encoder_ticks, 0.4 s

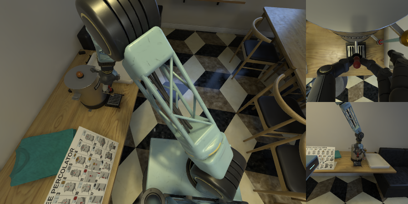R joints -57 40 -14 102 32 30 29, 534 555 183, 5 23 -97, 99 -16 1, 15, tips 0 -21 174, 30 96 175, 0 18 177, -30 97 175. Torso joints 570. Base. Camera 7 209 924, 50 4 -86, 8 -100 0
1401,2508,1894,3207,2416,2392,2382,15,0,-21,174,30,96,175,0,18,177,-30,97,175,570,0,0,2048

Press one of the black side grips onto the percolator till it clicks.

1401,2508,1894,3207,2416,2393,2382,33,0,-30,175,30,120,160,0,28,177,-30,121,160,570,0,0,2048
